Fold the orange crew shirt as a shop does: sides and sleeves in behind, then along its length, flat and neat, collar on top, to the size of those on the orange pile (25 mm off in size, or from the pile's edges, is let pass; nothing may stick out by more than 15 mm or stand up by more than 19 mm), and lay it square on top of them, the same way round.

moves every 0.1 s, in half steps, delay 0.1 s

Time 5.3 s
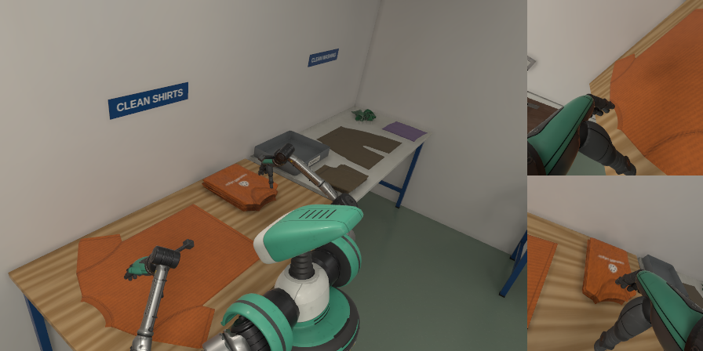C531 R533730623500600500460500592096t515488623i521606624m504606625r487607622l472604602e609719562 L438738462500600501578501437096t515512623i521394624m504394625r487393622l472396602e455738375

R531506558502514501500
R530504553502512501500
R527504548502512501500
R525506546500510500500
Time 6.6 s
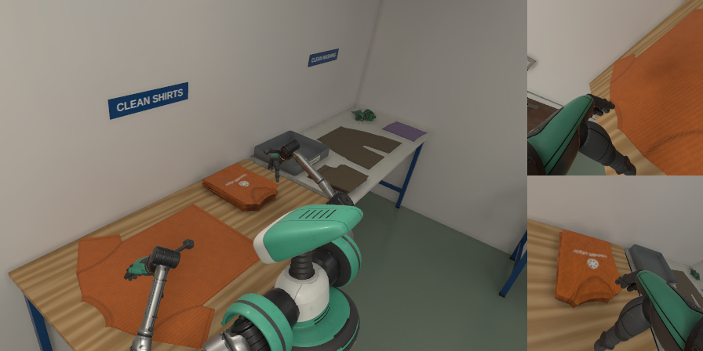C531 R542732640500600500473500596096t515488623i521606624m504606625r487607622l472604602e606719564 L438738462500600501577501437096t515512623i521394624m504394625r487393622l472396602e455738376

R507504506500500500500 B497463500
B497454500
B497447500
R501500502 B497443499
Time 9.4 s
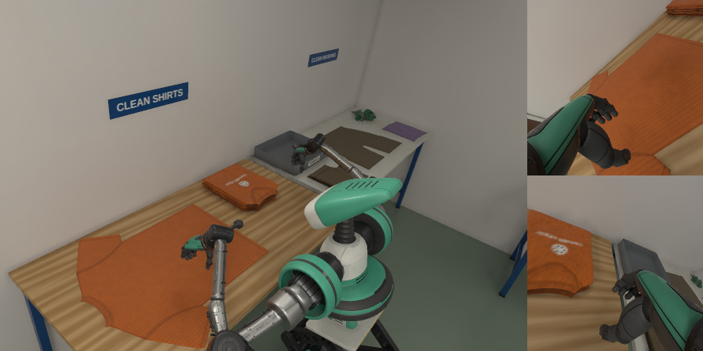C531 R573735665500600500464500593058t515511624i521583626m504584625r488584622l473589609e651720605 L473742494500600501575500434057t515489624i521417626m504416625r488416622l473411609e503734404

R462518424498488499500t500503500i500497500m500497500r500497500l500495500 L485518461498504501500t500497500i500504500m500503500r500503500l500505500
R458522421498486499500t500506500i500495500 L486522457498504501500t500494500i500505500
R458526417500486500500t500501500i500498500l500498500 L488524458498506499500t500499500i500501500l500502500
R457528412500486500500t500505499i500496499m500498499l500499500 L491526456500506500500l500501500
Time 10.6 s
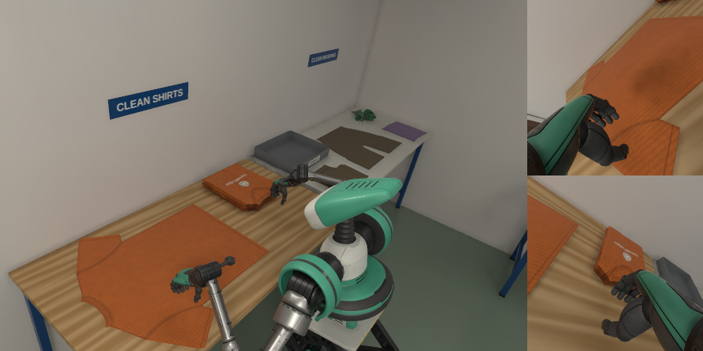C531 R548753613500600500439500579045t515517624i521577626m504577625r488578622l472580609e645726606 L469758470500600501569500428046t515483624i521423626m504422625r488422622l472420609e525765402

R463540418500486500500 L512536470500504500500
R466540423500488500500 L513536472
R467542427500490500500 L513534472500502500500
R470542434500490500500 L515532473
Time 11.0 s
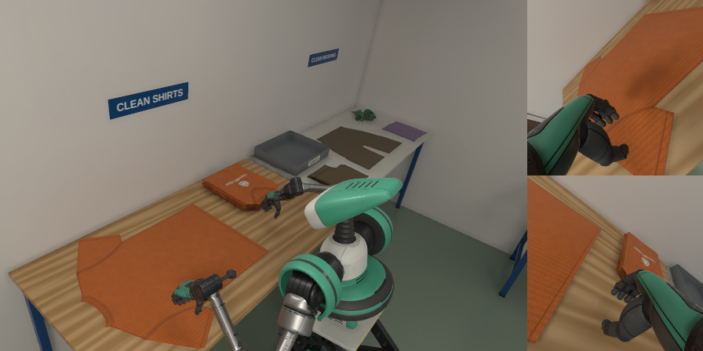C531 R540761596500600501432500573046t515516624i521577626m504577625r488578622l472580609e636730607 L472766463500600501567500426046t515483624i521423626m504422625r488422622l472420609e535770402

R473544437498490499500 L515532475500502500500
R475542444498490499500 L514532479500502500500
R477540446500492500500 L515530481
R480538451500494500500 L515528481498502499500
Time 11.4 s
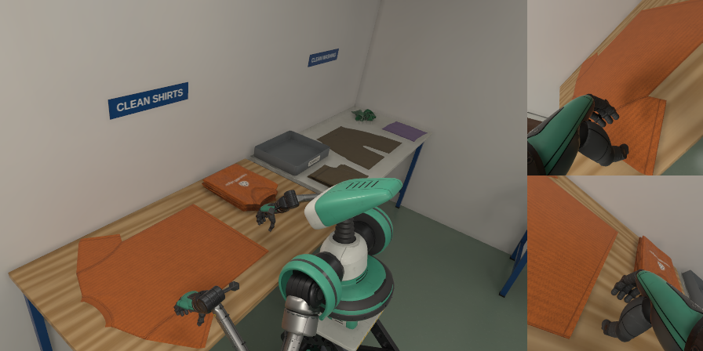C531 R535770583501600500427500568046t515516624i521577626m504577625r488578622l472580609e627735607 L475772458500600501566500425046t515483624i521423626m504422625r488422622l472420609e544774403

R481536454499494502500 L515526483
R482534456499492502500 L514526485500502500500
R483532461 L516524486
R490520475500496500500 L511514490
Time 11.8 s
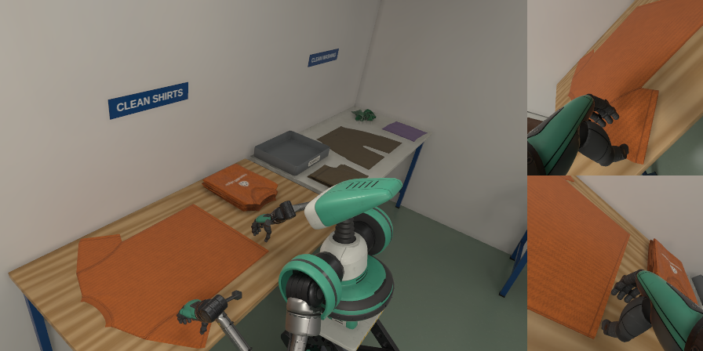C531 R531777573500600500424500565046t515516624i521577626m504577625r488578622l472580609e621739605 L478778455500600500566500424046t515483624i521423626m504422625r488422622l472420609e552776403

hold
hold
hold
L500500500
hold
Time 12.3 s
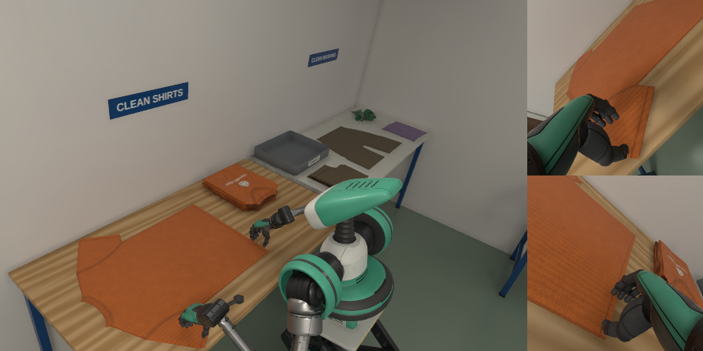C531 R530780570500600500423500563046t515516624i521577626m504577625r488578622l472580609e618741604 L479780454500600500565500424046t515483624i521423626m504422625r488422622l472420609e555777403

R500502500 L500502500
R500508500 L500508500
R500514500 L500514500
R501518498 L500518500
R501520498 L500520500
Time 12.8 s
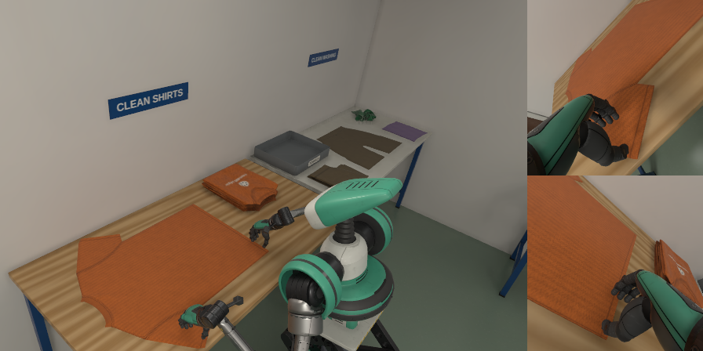C531 R529782570500600500423500563046t515516624i521577626m504577625r488578622l472580609e619741604 L479782454500600500565500424046t515483624i521423626m504422625r488422622l472420609e556777404

R501522498 L500522500
R501522498 L500522500
R501522498 L500522500
R501520498 L500518500
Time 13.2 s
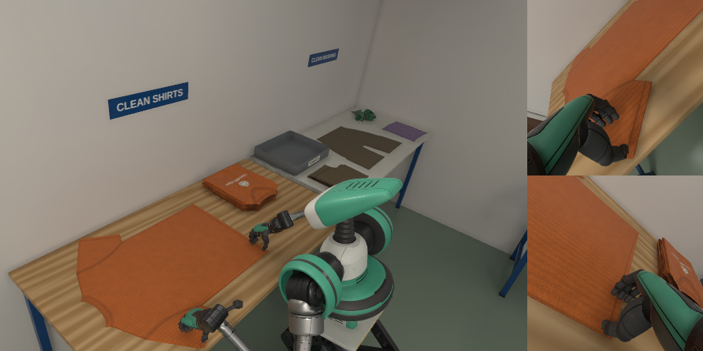C531 R530786569500600500423500563046t515516624i521577626m504577625r488578622l472580609e619743604 L479786454501600500565500424046t515483624i521423626m504422625r488422622l472420609e559777404

R500516500 L500516500
R500510500 L500512500
hold
hold
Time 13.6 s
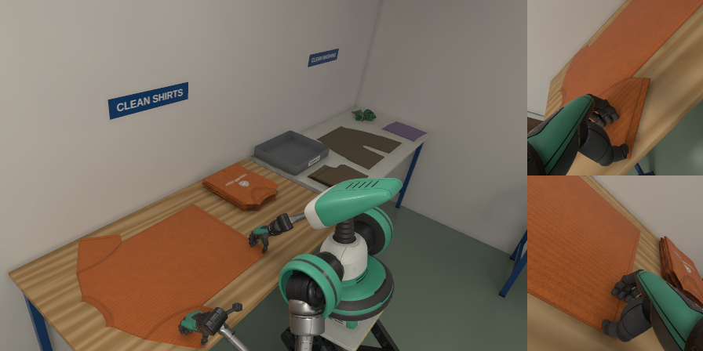C531 R530789569500600500423500563046t515516624i521577626m504577625r488578622l472580609e619744603 L479790454500600500565500424046t515483624i521423626m504422625r488422622l472420609e561778405

R500500500
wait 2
R500502500 L500502500
R500506500 L500506500
L500506500
Rm500501500
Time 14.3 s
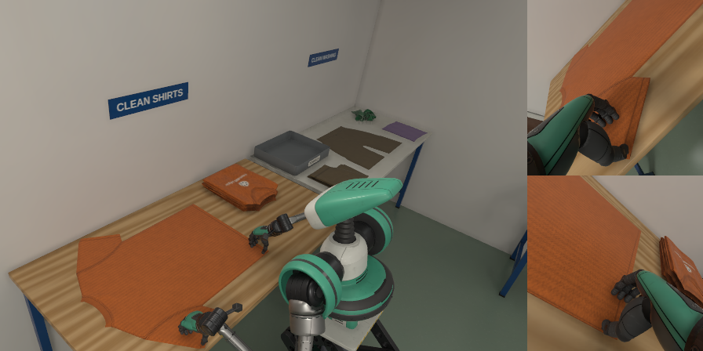C531 R530790569500600500423500563045t515516624i521577626m504577625r488578622l472580609e619744603 L479790454500600500565500424046t515484624i521423626m504423625r488422622l472420609e561778405

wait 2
R498502501t500505500i500495500m500495500r500495500l500494500 L498504501t500495500i500505500m500505500r500505500l500506500
R495502503 L497502503
R495502503t500505500i500494500r500495500l500495500 L497502505t500495500i500506500m500505500r500505500l500505500
R495502503t500504500i500494500m500495500r500495500l500495500 L497504505t500496500i500506500m500505500r500505500l500505500
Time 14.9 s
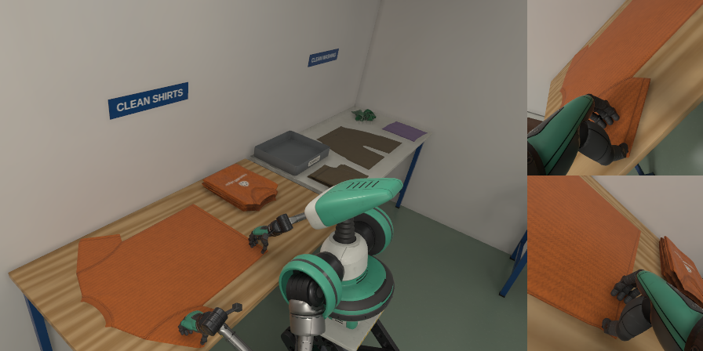C531 R529790570500600500423500563039t515520624i521574626m504574625r488574622l472575609e619744603 L479790454500600500565500424040t515481624i521426626m504426625r488426622l472425609e561778405

R497502503t500504500i500494500r500495500l500495500 L497504503t500496500i500506500m500505500r500505500l500505500
R495502503t500504500i500494500m500496500r500495500l500495500 L497504503t500495500i500506500m500505500r500505500l500505500
R495502503t500505500i500494500m500496500r500495500l500495500 L495504503t500495500i500506500m500505500r500505500l500505500
R495502503t500505500i500493500m500496501r500495500l500495500 L495504505t500495500i500506500m500505500r500505500l500505500
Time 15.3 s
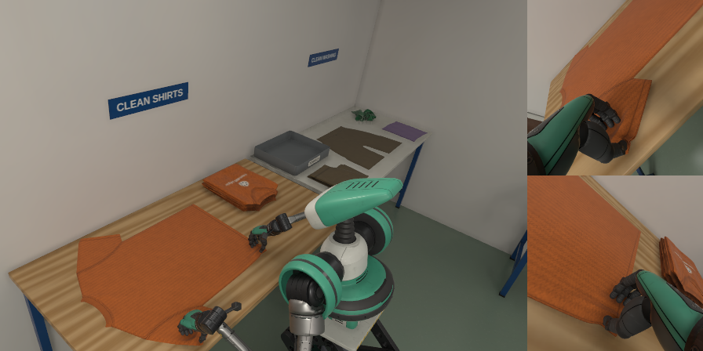C531 R528790570499600500423500563030t515524625i521568626m504569625r488568622l472569609e619744603 L478790455500600500565500424030t515477625i521432626m504432625r488432622l472431609e560778405

R497502503t500505500i500493500m500496501r500495500l500495500 Lt500495500i500507500m500505500r500505500l500505500
R497502503t500505500i500493499m500495500r500495500l500495500 L497504503t500494500i500507500m500505500r500505500l500505500
R497502503t500505500i500492499m500494500r500494500l500495500 L497504503t500494500i500507500m500505500r500505500l500505500
R495502505t500505500i500493500m500494500r500494500l500495500 L497504505t500494500i500508499m500505500r500505500l501505500
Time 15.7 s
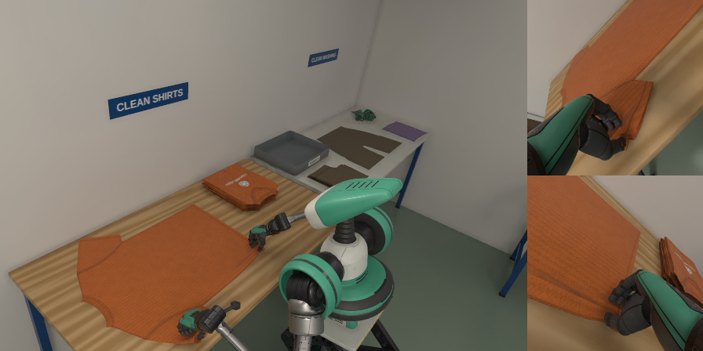C531 R527790571500600500423500563018t515529625i521561626m504563626r488562622l472563609e618744603 L477790456500600500565500424018t515471625i521438626m504438626r488438622l472437609e558778405

R495502505t500505500i500494500m500495500r500494500l501495500 L497504503t500494500i500508499m500506500r500505500l501505500
R495502503t499506500i500493500m500494500r500494500l501495500 L497504503t500494500i500508499m500506500r500505500l500505500
R497502503t499507500i500493499m500494500r500494500l500495500 L497504503t500494500m500506500r500505500l500505500
R497502503t500508499i500493498m500494499r500494500l500495500 L497504505t500493500i500507499m500506500r500506500l500505500
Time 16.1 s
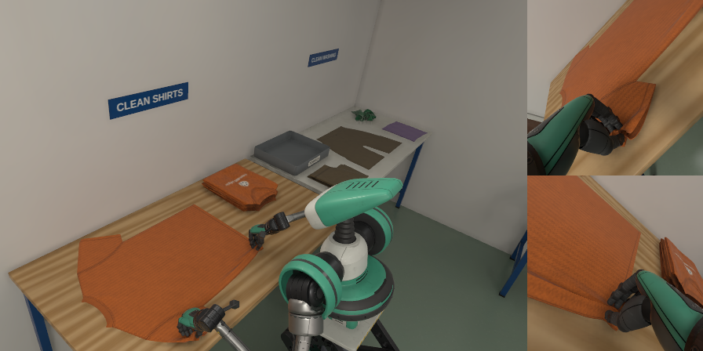C531 R526790572500600500422500563007t515533625i521554626m504556626r488554622l473557609e618744603 L476790457500600500565500424004t515464625i521446626m504444626r488444622l473443609e557778405

R497504503t500505499i500494498m500494499r500494499l500495500 L497504503t500492499m500506499r500506500l500505500
Ri500497499m500494499l500495500 Lt500494499m500506499r500505500l500505500
R499504502t500507498i499498499m500496499 Lt502483494i499508497m500504497
Rt501519494i499493497m500497497 Lt503471488i498514494m501507496
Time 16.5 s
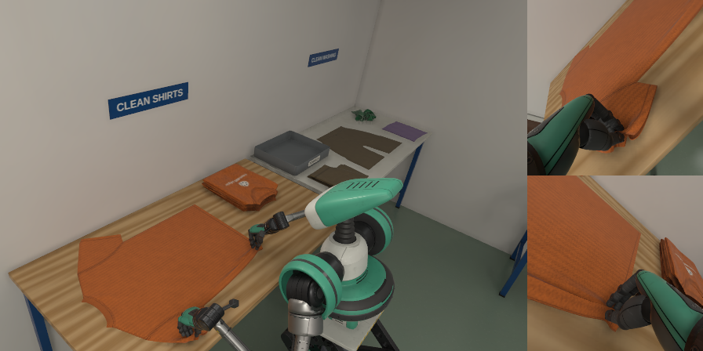C531 R526790572500600500422500563003t515533626i522551626m504551626r487547622l472550609e618744603 L476790458500600500565500424000t514463626i521450626m504449626r487451622l472450609e556778405

Rt503531488i498487494m501494496 Lt505462482i497519491m501509494
Rt504538483i498482492m501492495
hold
hold
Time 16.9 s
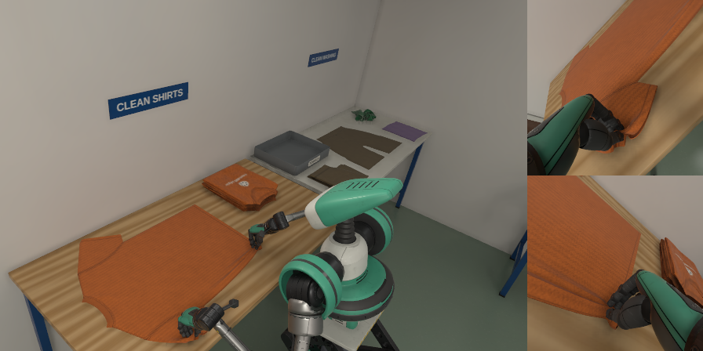C531 R526790572500600500422500563000t514537625i520552626m504552626r487547621l472549609e618744603 L476790458500600500565500424000t514461625i522449626m504449625r488453622l472451609e556778405

Lm501510495
Ri497481491m501490495
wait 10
R499496502 L495480505
R497486503 L489456510500498500500
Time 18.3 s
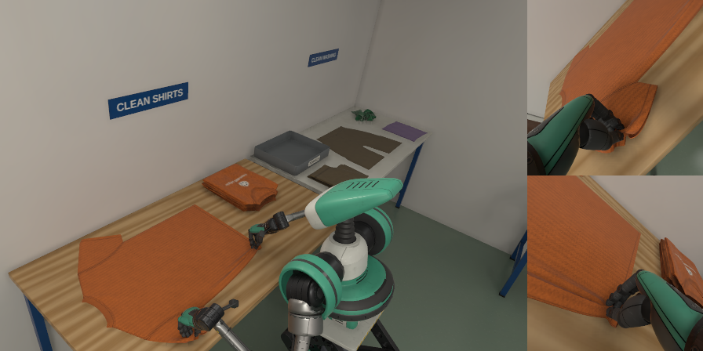C531 R526789572500600500423500563000t515538625i523551626m505552626r487547621l472549609e618744603 L476790458500600500565500424000t515461625i523449626m504449626r488453622l472451609e556778405

R495482505 L484440512500496500500
R495482505 L484442514
R495484505 L481444516500496500500
R495484505 L479448517
